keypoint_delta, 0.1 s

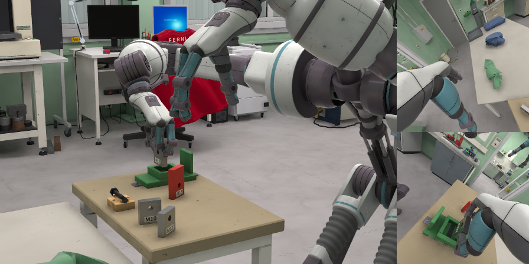R -104 447 1574, 0 100 -1, 50 0 -87, 27, tips 24 26 134, 25 89 135, 8 56 79. L 15 205 1059, 0 100 0, 67 0 74, 119, tips 22 14 152, 30 -130 154, 6 -130 154. Camera 524, 0 24 97, 100 0 0

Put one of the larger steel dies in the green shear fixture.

R499501499509500489494500515t502520493i503480492m500500500 L500500500
